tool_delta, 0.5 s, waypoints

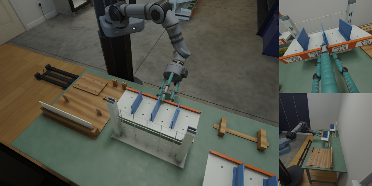R 96 610 477, -40 31 -86, -85 -47 22, 51. Base. Camera 768, -2 75 66, 100 3 0

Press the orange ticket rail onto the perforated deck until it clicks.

R505503498501499500492 B500500500
